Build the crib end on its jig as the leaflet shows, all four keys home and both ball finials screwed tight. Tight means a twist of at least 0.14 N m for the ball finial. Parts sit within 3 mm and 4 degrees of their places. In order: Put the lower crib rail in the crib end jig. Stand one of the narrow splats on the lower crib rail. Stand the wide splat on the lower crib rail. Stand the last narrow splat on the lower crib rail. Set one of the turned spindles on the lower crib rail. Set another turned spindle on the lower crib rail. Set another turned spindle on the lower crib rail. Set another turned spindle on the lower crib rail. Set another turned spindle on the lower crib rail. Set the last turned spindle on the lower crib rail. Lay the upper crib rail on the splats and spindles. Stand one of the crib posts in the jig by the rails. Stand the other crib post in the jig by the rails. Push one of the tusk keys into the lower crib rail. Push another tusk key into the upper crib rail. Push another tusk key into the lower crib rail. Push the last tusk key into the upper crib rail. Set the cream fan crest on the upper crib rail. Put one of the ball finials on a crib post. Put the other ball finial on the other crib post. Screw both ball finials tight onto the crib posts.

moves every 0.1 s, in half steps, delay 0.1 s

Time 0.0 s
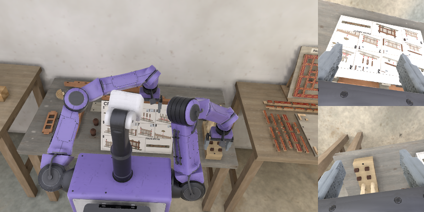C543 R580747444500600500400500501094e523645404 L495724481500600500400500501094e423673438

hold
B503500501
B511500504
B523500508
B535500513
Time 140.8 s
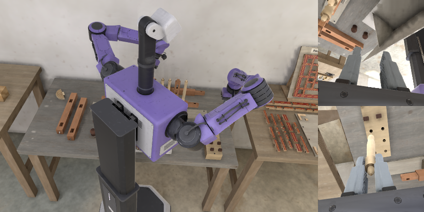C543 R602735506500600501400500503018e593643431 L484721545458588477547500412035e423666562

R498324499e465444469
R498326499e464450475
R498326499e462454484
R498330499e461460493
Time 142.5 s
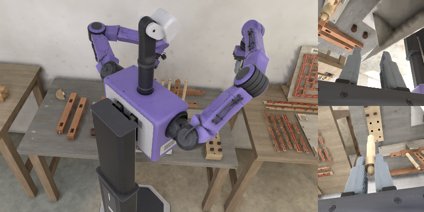C543 R600677508500600500400500501018e579627427 L482721544458588477549500413035e418666559

B484499557
R492498501 L493500499 B481499568
R494498500 B479498576
R497498500500498500500 B478498580
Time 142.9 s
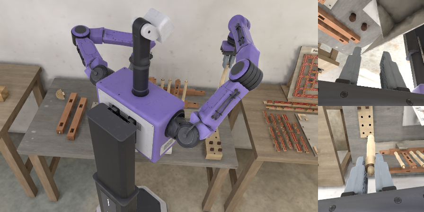C543 R583677521500600500401500486018e575627439 L460721538463588470562500422035e394666541

B477498582
L500498497 B477498581
B478498577
B480498569
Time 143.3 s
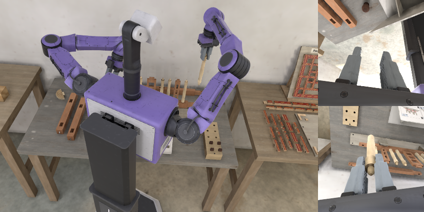C543 R556677534500600500407500463018e567627453 L432721524470588463578500437035e367667512

B483498558
R504502500 L503500501 B487499546
B491499531
R507502501 B495499515
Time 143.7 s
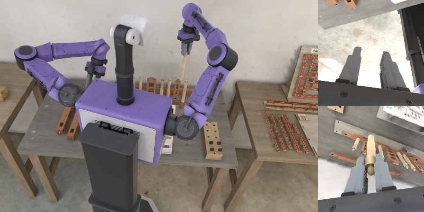C543 R537676539500600500413500450018e561627459 L416721511476588459586500449035e356667494

L505500502 B502499508
R506500500500502500500 L505500502 B510499515
R503502503 B520500531
R499504507 L499502507 B528500547
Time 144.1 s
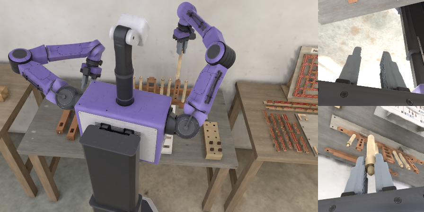C543 R532676542500600501416500446018e560627464 L413720509478588458589500453035e353666490

R493502511 B536501558
R492502509 B541502567
R495500504500498500500 L496502501 B544502573
B544502573
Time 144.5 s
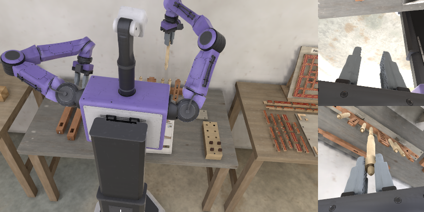C543 R514677566500600500425500434018e553627492 L401721513485588455595500468035e346666484

B542502571
B538502566
B532501555
B524501541
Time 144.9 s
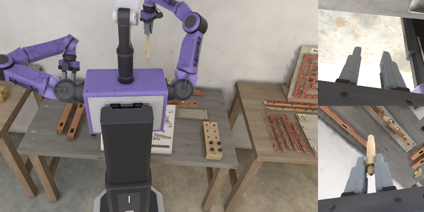C543 R482677591500600500442500418018e536627530 L384721515496588452600500490035e336667473

R504498496 B515500526
L506496496 B507500511
R508496495
R508498495
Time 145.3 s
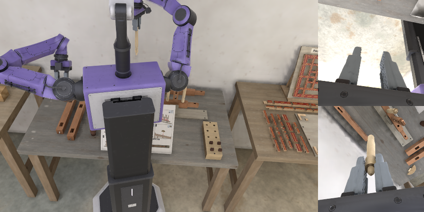C543 R472677597500600500448500415018e532627538 L379721515499588452600500497035e335667470

R504498498500502500500
hold
hold
hold
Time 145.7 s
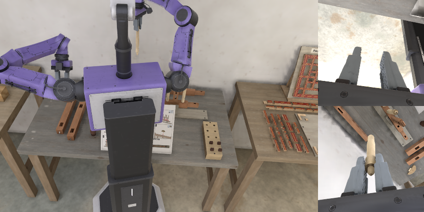C543 R473677597500600500447500415018e532627537 L380721514498588453600500497035e335666471

hold
R500502496
R489518489500504500500
R471540480500510500500
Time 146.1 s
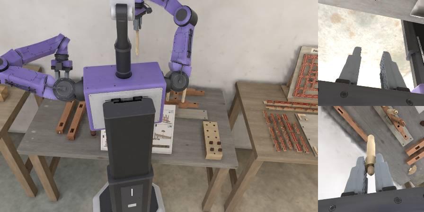C543 R473677597500600500447500415018e532627537 L380721515498588452600500497035e335666471

R450572462500520502500
R431600449500526502500
R420618436500530504500
R416628432502532504500e458502505
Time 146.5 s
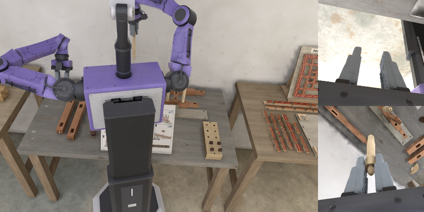C543 R467686592500600500440500420018e530626537 L380721515498588452600500497035e335666471

R417630430502534504500
R419634430500534504500
R425636429500534502500
R433640427500536502500
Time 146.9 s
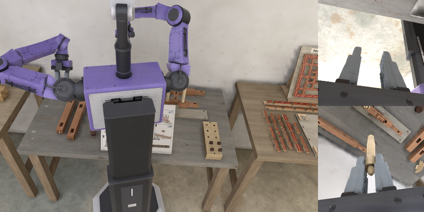C543 R452708581499600501425499434018e519627538 L380721515498588452600500497035e335666471

R453640431500536500500e423520505
R470636440498536498500
R487616457498526498500
R496588476
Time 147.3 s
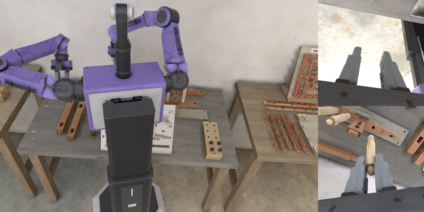C543 R445730570500600501414500449018e507630538 L380721515498588452600500497035e335666471

R499552490
hold
hold
hold
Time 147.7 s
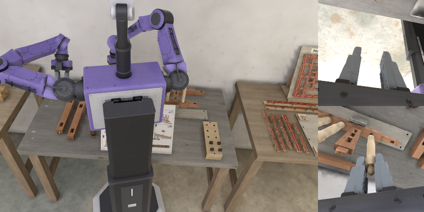C543 R444739568500600500412500453018e505632539 L380721515498588452600500497035e335666471

hold
R500508500
R500516500
R500522500
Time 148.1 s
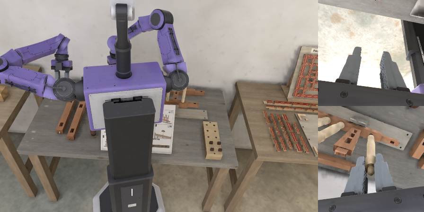C543 R444740568500600500412500453018e504633540 L380721515498588452600500497035e335666471

R500526500
R500528500
R500530500
R500528500
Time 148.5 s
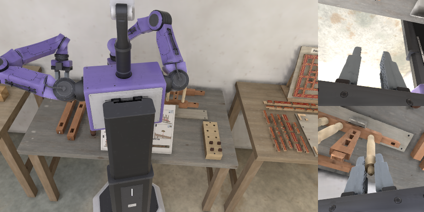C543 R444743568500600500412500453018e503634540 L380721515498588452600500497035e335666471

R500524500
R500518500
hold
hold
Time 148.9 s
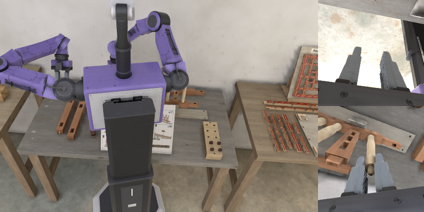C543 R444747568500600500412500453018e501636541 L380721515498588452600500497035e335666471

hold
hold
R500500502
hold
hold
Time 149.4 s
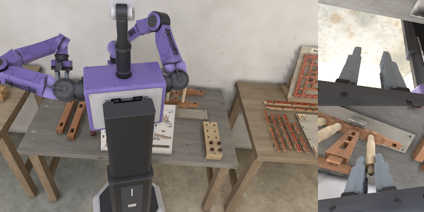C543 R444747568500600500412500453018e501636541 L380721514498588453600500497035e335666471

hold
hold
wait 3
R500500500500500500517
hold
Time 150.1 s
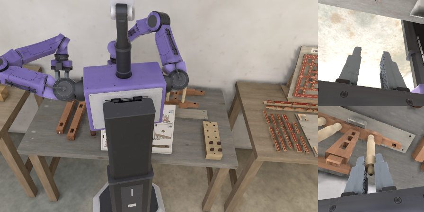C543 R444747569500600500412500453018e501636541 L380721515498588452600500497035e335666471

R500504500
hold
hold
hold
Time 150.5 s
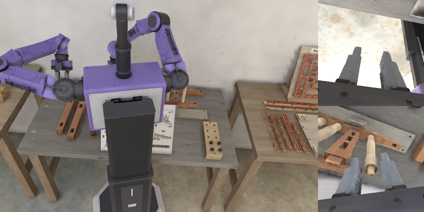C543 R444747569500600500412500453035e501636541 L380721515498588452600500497035e335666471

hold
R500484498
R500462498
R506436506500494500500
R515418517500484500500
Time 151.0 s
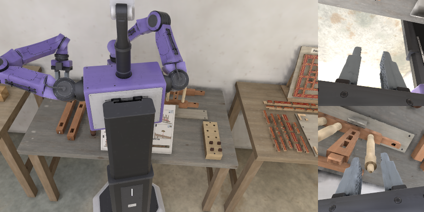C543 R444743569500600500412500452035e503634540 L380721515499588452600500497035e335666471

R537434543500470500500
R565472573500458502500
R590518594500452500500e582536554
R605556602500450500500
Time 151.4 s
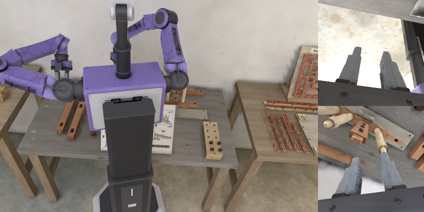C543 R450735575499600500421500439035e510632541 L380721514499588453600500497035e335666471

R612580594500452500500
R614594584500454500521
R615602576502456500500
R613606570502458498500
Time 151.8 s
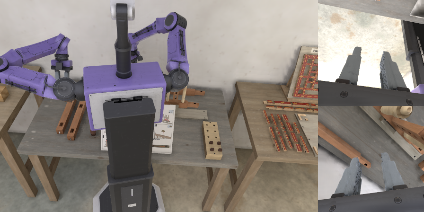C543 R467747590499600499439499421052e522641551 L380721515499588452600500497035e335666471

R616610566502460498500e563582538
R616610566502460498500e564588535
R616612566502460500500
R616612566502460500500
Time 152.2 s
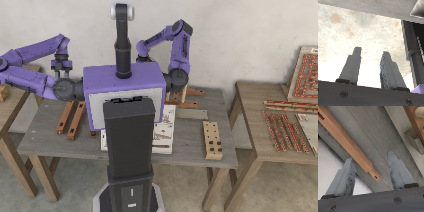C543 R487766602499600500461499408056e535657558 L380721515499588453600500497035e335666471

R614612564500462498500
R614612564502462498500
R612610562502462498500
R608606560502464500500
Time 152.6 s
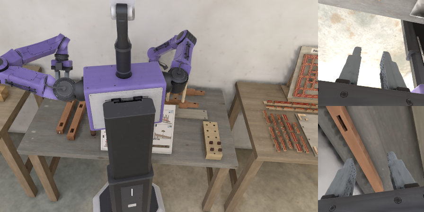C543 R502781611500600499478499402056e540669561 L380721515499588453600500497035e335666471

R593590551502468500500
R571570539502476500500
R544544525502484500500
R523522514
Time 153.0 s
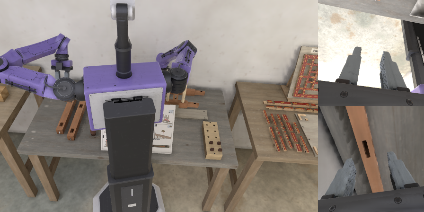C543 R517796619500600499496499400056e543686561 L380721515498588453600500497035e335666471

R508508507
hold
hold
hold
R498518500
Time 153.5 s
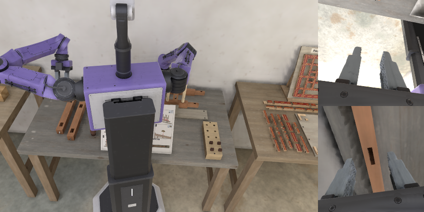C543 R518797620500600500497500400056e543688561 L380721515498588452600500497035e335666471

R498538498
R498562498
R500574500502500500500
R500572500
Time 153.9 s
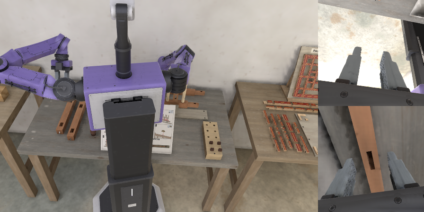C543 R518803620500600499497499400056e541691561 L380721515498588452600500497035e335666471

R500560500
R500538500
R500520500
hold
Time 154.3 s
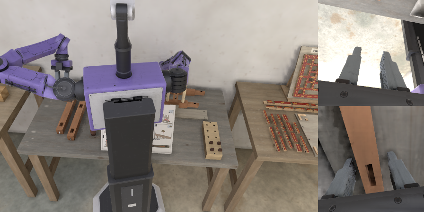C543 R518812619500600500497500400056e537701560 L380721515498588452600500497035e335666471

hold
hold
R500500500500500500460
R500500500500500500460
R500500500500500500460
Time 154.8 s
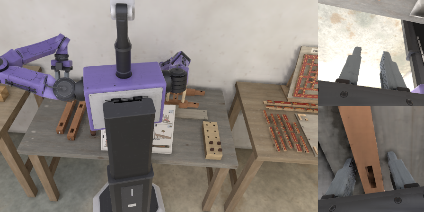C543 R518812620500600500497500400035e537701560 L380721515498588452600500497035e335666471

R500500500500500500490
R500500500500500500490
R500500500500500500490
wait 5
R500478500e516482503
R500456500e526462506
R500438502
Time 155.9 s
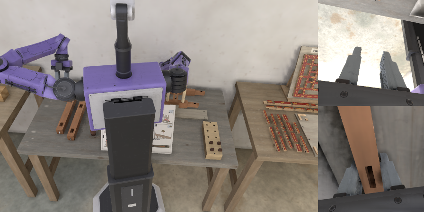C543 R518812619500600500497500400032e538699560 L380721515498588452600500497035e335666471

R500438500
R500452498
hold
hold
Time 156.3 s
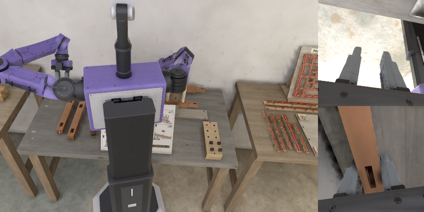C543 R518803620500600501497501400032e542693561 L380721515498588452600500497035e335666471

hold
hold
hold
hold
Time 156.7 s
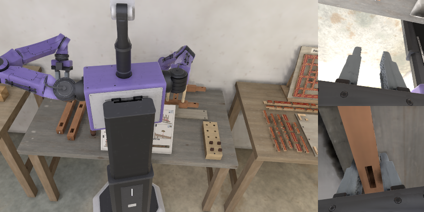C543 R518803620500600500497500400032e542692561 L380721515498588452600500497035e335666471

hold
R495478488
R488456475
R481424457
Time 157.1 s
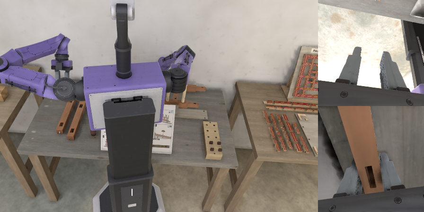C543 R518802619500600500497500400032e542692561 L380721515498588452600500497035e335666471

R474400442
R469386432502500500500e543384481
R467380426
R467380422
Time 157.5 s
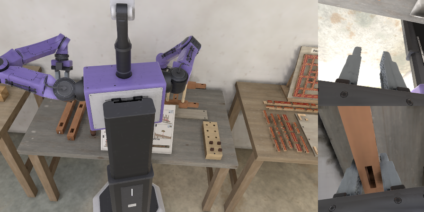C543 R514785609501600502497502400032e549672559 L380721515498588452600500497035e335666471

R468380420
R468380420
R468378420500498500500e529410452
R467378422
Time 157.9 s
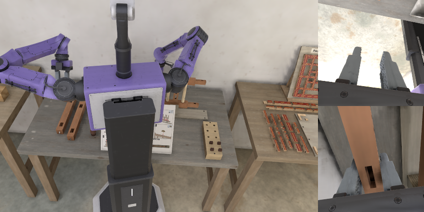C543 R509767597500600502497502400032e554656552 L380721515498588452600500497035e335666471

R467378424
R467378424
R467378424e522430437
R468382418e523436435
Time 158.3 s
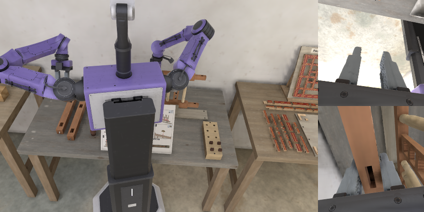C543 R504748586500600503497503400032e557643543 L380721515498588452600500497035e335666471

R468388414498500500500e521442435
R468406406496500500500e516450439
R472430406494500500500
R479468426
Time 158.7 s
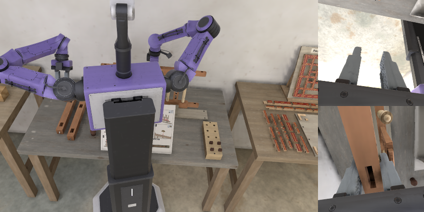C543 R499733572500600502496502400032e560635533 L380721515498588452600500497035e335666471

R489502457
R495514482
hold
hold
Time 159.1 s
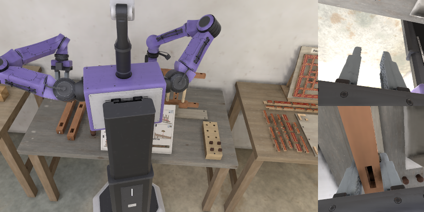C543 R497734567500600500497500400032e560634533 L380721515498588452600500497035e335666471

hold
hold
hold
hold
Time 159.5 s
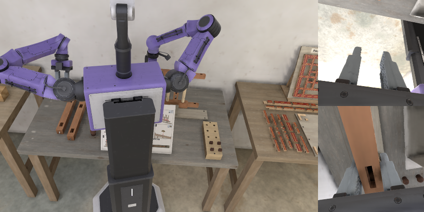C543 R497734567500600500497500400032e560634533 L380721515498588452600500497035e335666471

R500504502
R500512502
R500518500
R500520500
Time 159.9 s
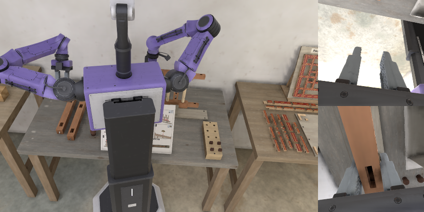C543 R497735567500600500497500400032e559634533 L380721515498588452600500497035e335666471

R500522500
R500522498
R500522498
R500520498
